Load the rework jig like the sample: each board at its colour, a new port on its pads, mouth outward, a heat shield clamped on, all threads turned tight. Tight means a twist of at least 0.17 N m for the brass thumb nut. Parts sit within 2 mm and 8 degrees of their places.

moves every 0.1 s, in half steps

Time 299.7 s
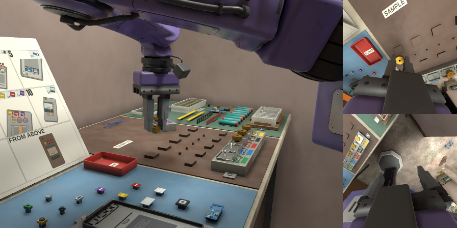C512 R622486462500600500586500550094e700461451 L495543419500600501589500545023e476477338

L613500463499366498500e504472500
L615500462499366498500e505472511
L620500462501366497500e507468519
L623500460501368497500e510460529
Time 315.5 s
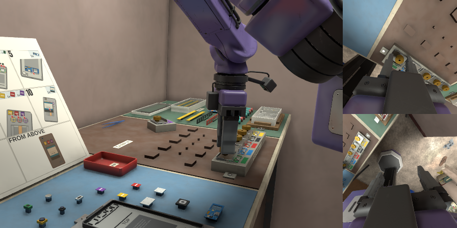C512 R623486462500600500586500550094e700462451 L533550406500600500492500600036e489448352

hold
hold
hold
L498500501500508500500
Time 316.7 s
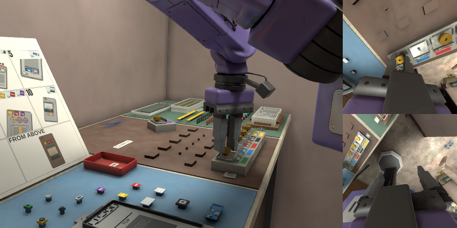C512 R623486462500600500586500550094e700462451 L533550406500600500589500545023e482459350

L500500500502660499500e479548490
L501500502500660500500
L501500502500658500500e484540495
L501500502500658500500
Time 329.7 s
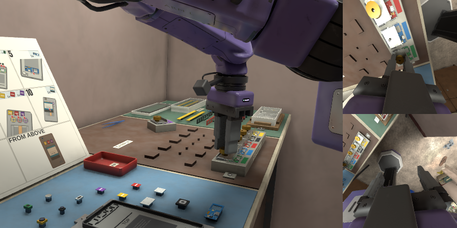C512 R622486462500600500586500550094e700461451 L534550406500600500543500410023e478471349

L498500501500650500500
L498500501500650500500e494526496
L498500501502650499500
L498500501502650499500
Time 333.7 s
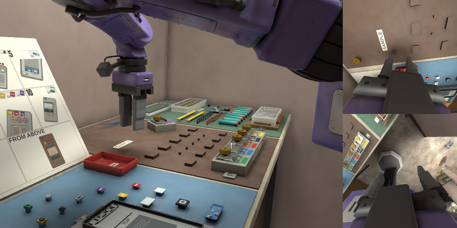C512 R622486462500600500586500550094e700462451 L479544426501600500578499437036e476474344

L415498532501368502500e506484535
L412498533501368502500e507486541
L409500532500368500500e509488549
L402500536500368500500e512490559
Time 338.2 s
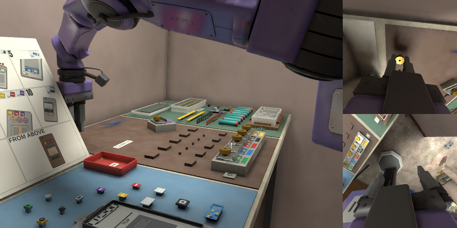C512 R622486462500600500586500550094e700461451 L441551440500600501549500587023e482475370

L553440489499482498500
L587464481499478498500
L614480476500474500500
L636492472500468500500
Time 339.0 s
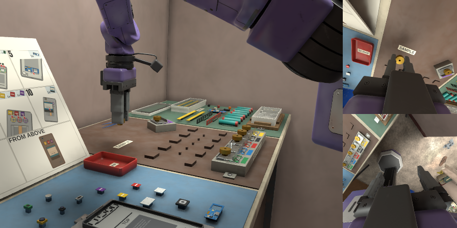C512 R622486462500600500586500550094e700461451 L475543433499600501520499598023e482460354

L651500466499460498500e521454489
L651500466499460498500e527450500
L651502466499462498500e533450508
L649502467499464498500e538448517
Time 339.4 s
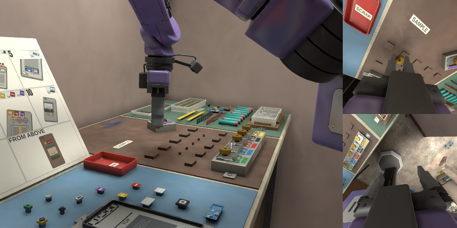C512 R622486462500600500586500550094e700461451 L499543428499600501499499600023e486452353

L649500467499466498500e544448525
L649500467499468498500e550446533
L647500468499470498500e556448539
L637502469499474498500e556452541
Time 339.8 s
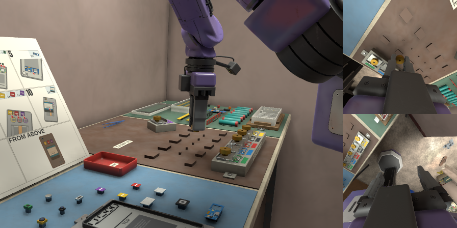C512 R622486462500600500586500550094e700461451 L519543424499600500483500598023e494444358

L619506474499480498500e562454543
L587512481e557462538
L557518489499492498500e548472534
L530518494e535482525
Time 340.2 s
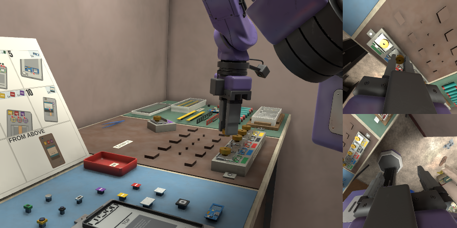C512 R623486462500600500586500550094e700462451 L538544420500600500472500596023e503437364

L514516497e527486518
Le521488510
L500506500
L500502500e513492503
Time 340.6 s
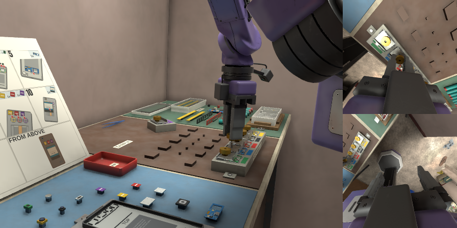C512 R622486462500600500586500550094e700462451 L539546420500600500471500596023e507435366

hold
hold
hold
hold
L500506500
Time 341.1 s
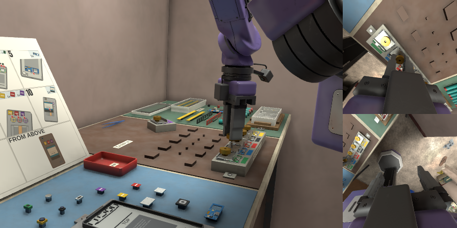C512 R622486462500600500586500550094e700462451 L539546420500600500471500596023e508434366

L500512500
L502518499
L501518502
L501516502
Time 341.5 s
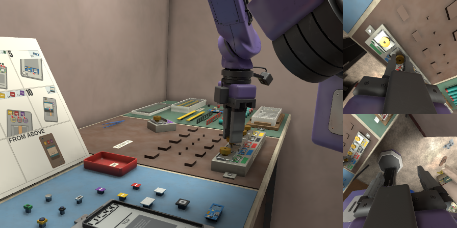C512 R622486462500600500586500550094e700462451 L540548420500600500471500596023e508435368

L500512500e514496511
Le517490507
hold
hold
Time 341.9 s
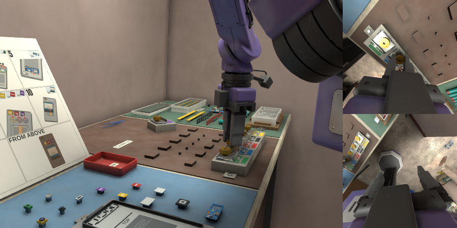C512 R623486462500600500586500550094e700461451 L540550419500600500471500596023e510434370

hold
hold
L500502500502550499500
L500502500502600499500
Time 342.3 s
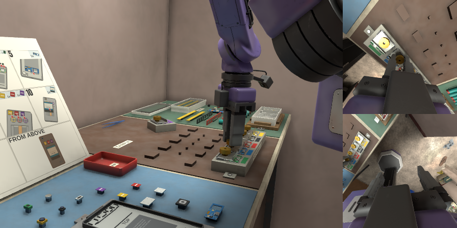C512 R623486462500600500586500550094e700461451 L540550419500600500475500597023e510434370

L500502500502640499500e432548489
L500502500502656499500e425558489
L500500500502662499500e426564486
L500500500502664499500e430566486
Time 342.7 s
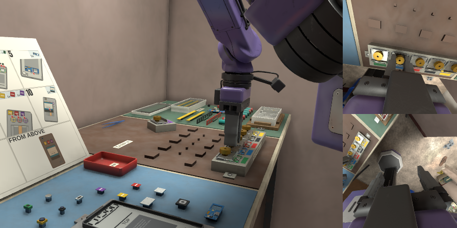C512 R622486462500600500586500550094e700461451 L540550419500600500552500586023e500442368

L498500501502664499500e437566487
L498500501502662499500e445566488
L498500501502662499500
L498500501502662499500e456562488
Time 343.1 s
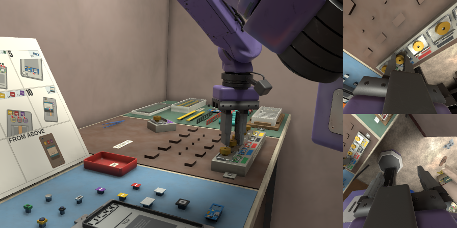C512 R622486462500600500586500550094e700462451 L539550419500600500597500524023e491452366

L498500501502662499500
L498500501500662500500e464558491
L498500501500664500500
L499500503500664500500e475552495
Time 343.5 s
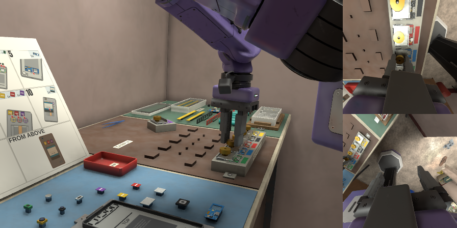C512 R622486462500600500586500550094e700461451 L539550419500600500580500440023e485461365

L499500503500664500500
L499500503502662499500e478550491
L499500503502662499500
L499500503500662500500e481548494
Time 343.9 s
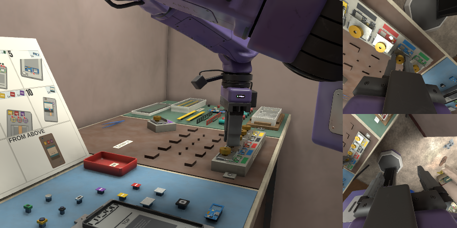C512 R623486462500600500586500550094e700461451 L539550419500600500492500400023e482468364

L501500502500662500500
L501500502500664500500e487544497
L501500502502664499500
L501500502502664499500e492542497
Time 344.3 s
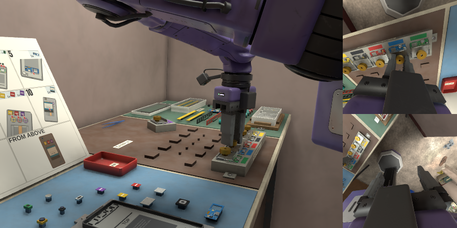C512 R622486462500600500586500550094e700462451 L539550420500600500417500444023e480475364

L501500502502662499500
L501500502502654499500e495540498
L501500502502614499500
hold
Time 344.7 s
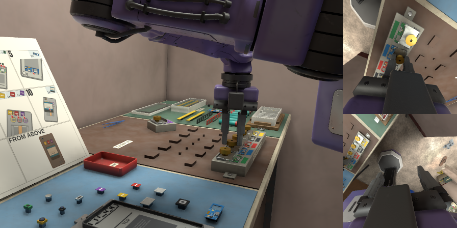C512 R623486462500600500586500550094e700462451 L539550420500600500403500523023e479481363

hold
hold
L500500500500502500500
hold
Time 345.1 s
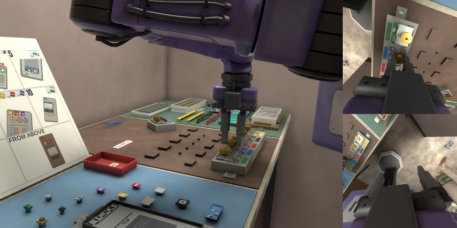C512 R623486462500600500586500550094e700462451 L539550420500600500406500535023e479481363

hold
hold
L500500500500500500513
hold
L500500500
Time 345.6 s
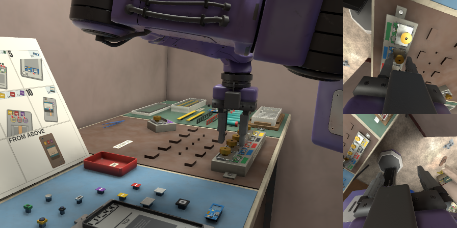C512 R622486462500600500586500550094e700462451 L539550420500600500406500535036e479481363

hold
L500498500500474500500
L500496500500426500500e503482501
L499496498500382500500
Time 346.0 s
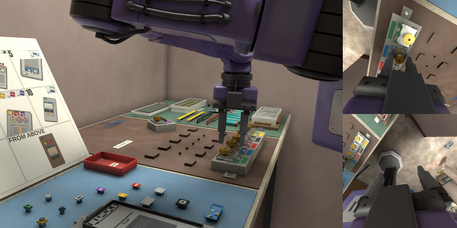C512 R622486462500600500586500550094e700462451 L539550420500600500401500515036e479480363

L499496498500356500500e504468498
L499498498500346500500
L500498500500342500500
L500500500500342500500e511460504
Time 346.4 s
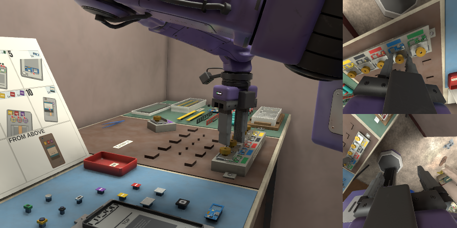C512 R622486462500600500586500550094e700461451 L539549420500600500423500437036e480475363

L500500500500342500500
L500500500500342500500e510464502
L500498500500340500500
L500498500500340500500e516458505
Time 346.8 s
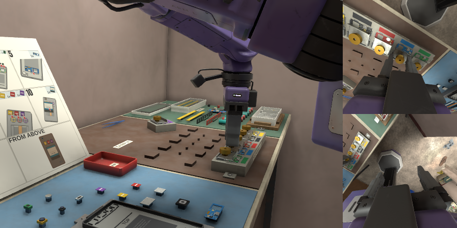C512 R622486462500600500586500550094e700461451 L539549420500600500498500400036e482468364

L500500500500340500500
L500500500499340498500e521456505
L500500500499340498500
L500500500499340498500e527450504
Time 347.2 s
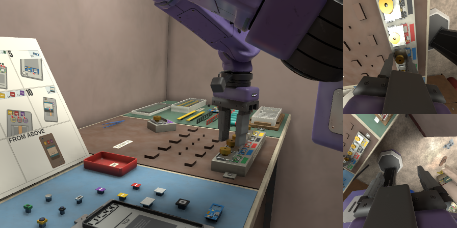C512 R622486462500600500586500550094e700461451 L539550420500600500576500435036e485461365

L500500500500342500500e530450505
L500498500500342500500
L500498500500342500500e537448506
L500498500500340500500
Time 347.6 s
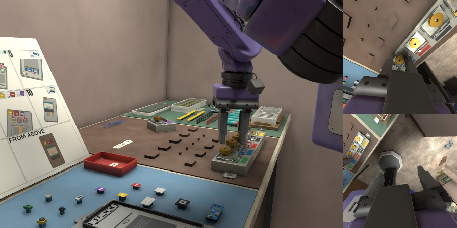C512 R622486462500600500586500550094e700462451 L539549420500600500600500505036e491452366

L500500500499340498500e545444509
L500500500499340498500
L500500500500342500500e556444510
L500500500500342500500
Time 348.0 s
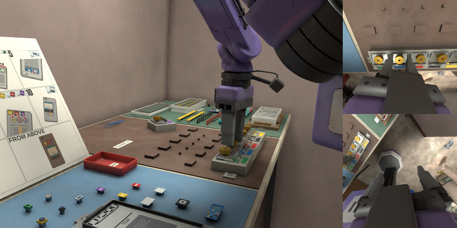C512 R622486462500600500586500550094e700461451 L539550420500600500551500586036e499443367

L500500500500342500500e570444510
L500498500500366500500
L498498501500414500500
L498500501500458500476
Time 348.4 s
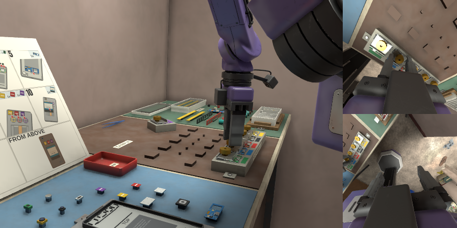C512 R623486462500600500586500550094e700461451 L539549420500600500486500599036e509435369

hold
hold
L498500501
L498500501500526500500
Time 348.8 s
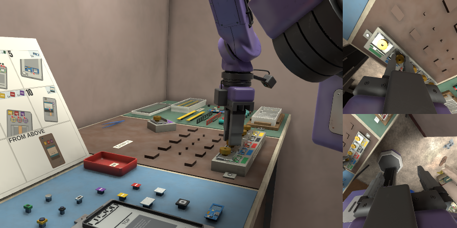C512 R623486462500600500586500550094e700461451 L539549419500600500483500598023e510434369

L498500501500574500500e458528492
L498500501500618500500
L498500501502646499500e427558488
L498500501502656499500e429562489
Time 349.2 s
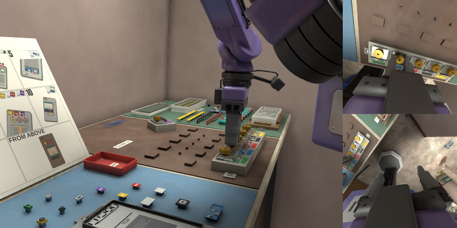C512 R623486462500600500586500550094e700462451 L539549419500600500532500595023e503439368

L498500501500658500500e432566489
L499500503500658500500
L499500503500658500500e446564491
L499500503502658499500
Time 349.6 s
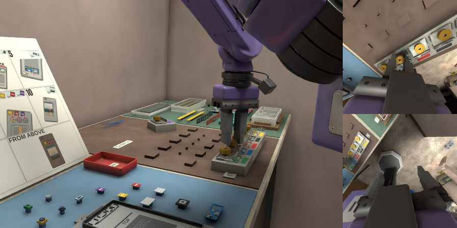C512 R622486462500600500586500550094e700462451 L539549419500600500596500527023e493449366

L499500503502660499500e458560492
L499500503502660499500e462558492
L499500503500660500500
L501500502500660500500e468558494
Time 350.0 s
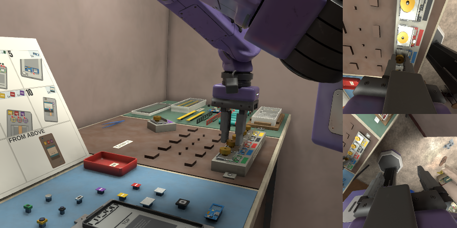C512 R622486462500600500586500550094e700462451 L539549419500600500582500443023e487458365

L501500502502658499500
L501500502502658499500
L501500502502658499500e479550493
L501500502500660500500
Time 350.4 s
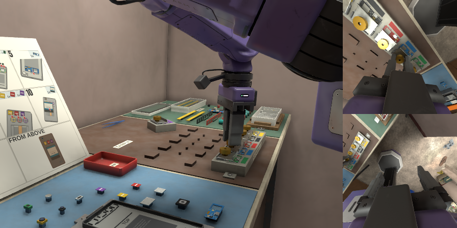C512 R622486462500600500586500550094e700462451 L539550419500600500510500400023e483466364

L501500502500660500500
L501500502500660500500e485546496
L500500500500660500500
L500500500500658500500
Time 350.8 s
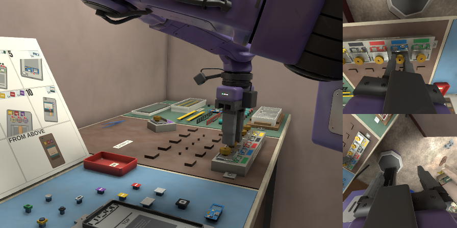C512 R622486462500600500586500550094e700462451 L539550420500600500430500429023e481473364

L500500500500658500500e488540495
L500500500500658500500
L500500500500660500500
L500500500500634500500e494532496
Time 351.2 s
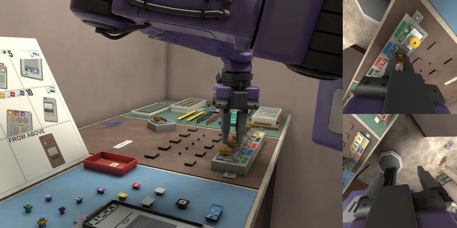C512 R622486462500600500586500550094e700461451 L539550420500600500400500507023e479479364

L500500500500588500500
hold
hold
hold
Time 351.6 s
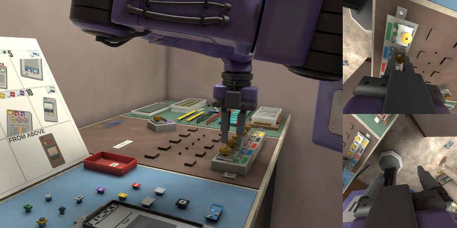C512 R623486462500600500586500550094e700462451 L539550420500600500406500534023e479481363

hold
L500500500500500500513
hold
hold
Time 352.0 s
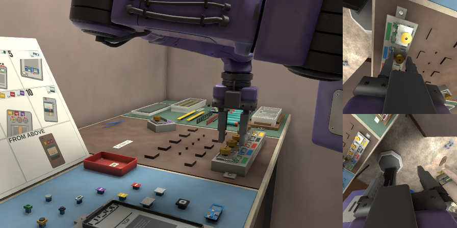C512 R622486462500600500586500550094e700462451 L539550420500600500406500535036e479482363

hold
L500500500500492500500
L500500500500452500500
L500500500500404500500e503478501
L500500500500368500500
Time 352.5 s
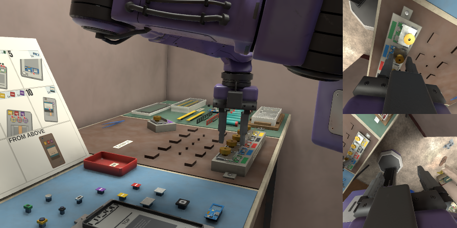C512 R622486462500600500586500550094e700462451 L539550420500600500401500515036e479480363

L500500500500350500500e505468502
L499500498500344500500
L499500498500342500500e507464501
L500498500500340500500
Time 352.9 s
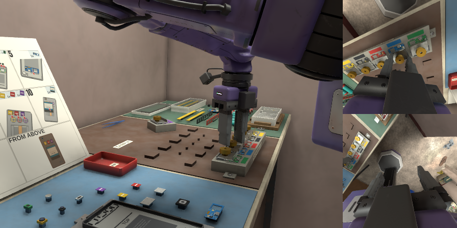C512 R622486462500600500586500550094e700461451 L539550420500600500422500437036e480474364

L500498500500340500500e513458504
L500498500500340500500
L500500500500340500500e515458504
L500500500500342500500
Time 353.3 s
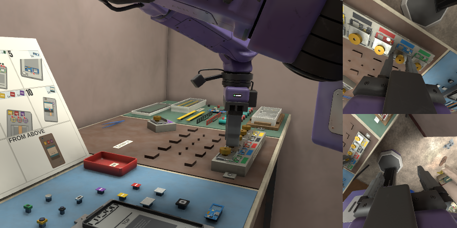C512 R622486462500600500586500550094e700462451 L539550420500600500499500400036e482467364

L500500500500342500500e519460506
L500500500500342500500
L500500500499340498500e522456504
L500500500499340498500
